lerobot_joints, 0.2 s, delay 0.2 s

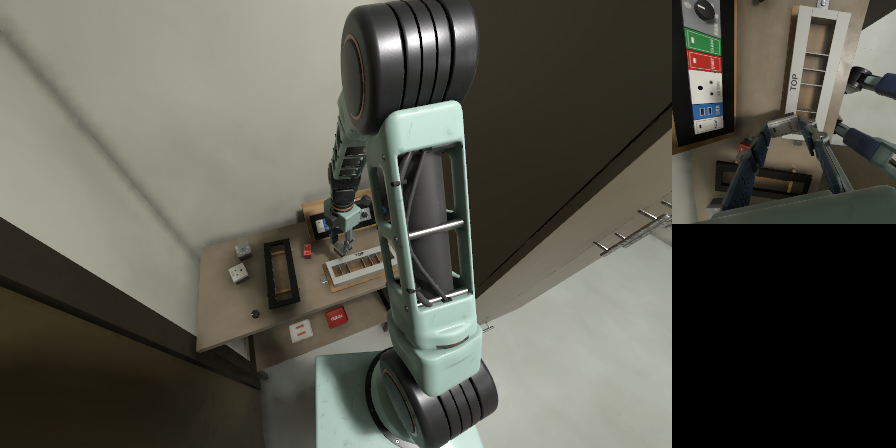R joints -19 29 -8 118 8 34 56, 445 85 115, 0 0 -100, -78 -62 0, 49. Torso joints 371. Base. Camera -2 130 725, 66 -4 -75, -7 -100 0
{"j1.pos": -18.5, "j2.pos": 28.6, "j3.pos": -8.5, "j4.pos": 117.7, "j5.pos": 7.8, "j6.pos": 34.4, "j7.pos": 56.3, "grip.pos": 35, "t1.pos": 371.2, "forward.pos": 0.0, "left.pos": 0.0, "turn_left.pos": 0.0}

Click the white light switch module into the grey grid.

{"j1.pos": -26.9, "j2.pos": 26.1, "j3.pos": -13.6, "j4.pos": 126.1, "j5.pos": 12.6, "j6.pos": 29.8, "j7.pos": 77.6, "grip.pos": 29, "t1.pos": 371.2, "forward.pos": -0.3, "left.pos": 0.1, "turn_left.pos": 0.0}
